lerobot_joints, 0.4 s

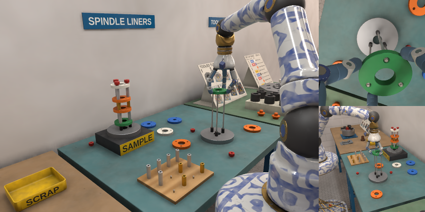R joints 53 34 24 73 -14 77 -27, 478 -323 1050, -1 0 -100, 100 -3 -1, 70, tips 0 -25 146, 48 26 148, -44 26 148. Torso joints 520. Base. Camera -69 540 1289, 71 -64 -29, -68 -73 -4
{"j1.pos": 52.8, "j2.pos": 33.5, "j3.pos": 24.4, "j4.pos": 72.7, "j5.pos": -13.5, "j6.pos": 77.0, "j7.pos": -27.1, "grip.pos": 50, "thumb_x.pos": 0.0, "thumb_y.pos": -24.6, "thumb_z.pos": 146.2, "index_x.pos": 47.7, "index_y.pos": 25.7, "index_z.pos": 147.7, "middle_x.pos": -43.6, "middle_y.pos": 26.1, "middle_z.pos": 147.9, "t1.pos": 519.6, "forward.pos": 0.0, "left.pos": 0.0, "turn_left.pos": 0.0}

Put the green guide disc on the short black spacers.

{"j1.pos": 57.2, "j2.pos": 31.0, "j3.pos": 26.2, "j4.pos": 82.3, "j5.pos": -11.0, "j6.pos": 65.4, "j7.pos": -28.8, "grip.pos": 39, "thumb_x.pos": 0.0, "thumb_y.pos": -23.2, "thumb_z.pos": 145.8, "index_x.pos": 42.0, "index_y.pos": 24.4, "index_z.pos": 147.8, "middle_x.pos": -37.0, "middle_y.pos": 24.4, "middle_z.pos": 147.7, "t1.pos": 519.4, "forward.pos": 0.0, "left.pos": 0.1, "turn_left.pos": 0.0}
